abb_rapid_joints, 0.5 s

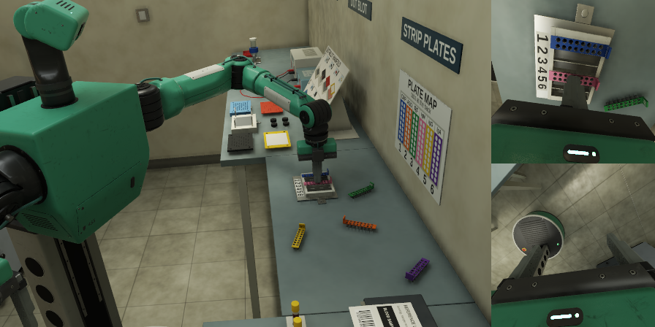R joints -32 85 61 127 -75 115 -143, 351 -467 250, 0 0 -100, 0 -100 0, 110. L joints 89 77 -98 108 86 -81 146, 507 459 40, 1 0 -100, 91 41 1, 0. Torso joints 633. Base. Camera 855 -670 694, -41 79 -45, 90 42 -9
T_ROB_R: MoveAbsJ [-31.9,85.5,61.0,126.7,-74.9,115.3,-143.2], vmax, fine, tool0;
T_ROB_R: g_MoveTo 110.0;
T_ROB_L: MoveAbsJ [88.6,76.6,-98.1,108.2,86.2,-80.6,146.2], vmax, fine, tool0;
T_ROB_L: g_MoveTo 0.0;
Set_torso [632.9];
Set_base [0.0,0.0,0.0];

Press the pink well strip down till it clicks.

T_ROB_R: MoveAbsJ [-32.1,86.0,60.8,126.5,-74.9,115.0,-143.2], vmax, fine, tool0;
T_ROB_L: MoveAbsJ [86.7,75.9,-98.7,107.3,85.2,-78.5,146.2], vmax, fine, tool0;
Set_base [0.1,0.0,0.0];
